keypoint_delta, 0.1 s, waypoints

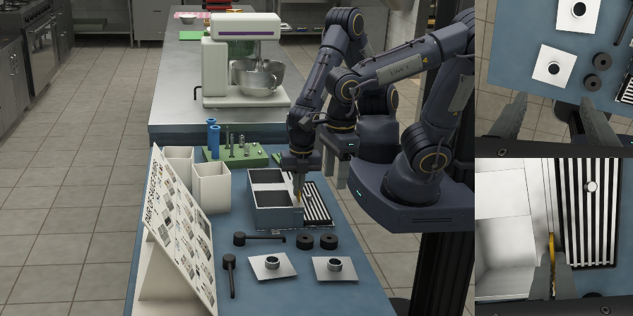R 186 723 1411, -1 100 1, 100 1 8, 3. L 236 549 1143, 0 100 0, -26 0 97, 58. Base. Camera 820, 1 40 92, 100 -1 0

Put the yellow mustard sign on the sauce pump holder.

R499500500487500499517500502 L500500501 B500500500
